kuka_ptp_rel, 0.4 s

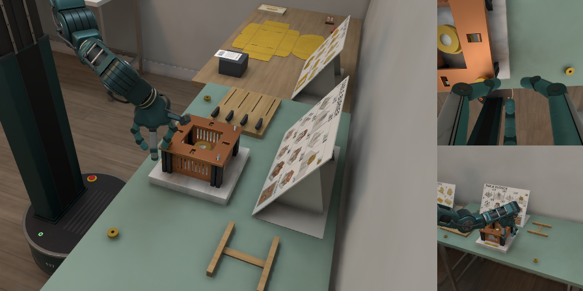R joints 36 46 47 40 -94 90, 552 -256 143, 0 0 -100, -55 -83 0, 41, tips 0 -27 152, 25 15 152, -26 15 153. Torso joints 811. Base. Camera 933 -936 768, -23 75 -62, 94 33 5

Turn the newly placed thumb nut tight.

PTP_REL {A1 -2.21, A2 -6.55, A3 12.41, A4 0.62, A5 -3.63, A6 5.52}
GRIP(42.8)
SET_thumb({thumb_x 0.0, thumb_y -4.0, thumb_z 1.4})
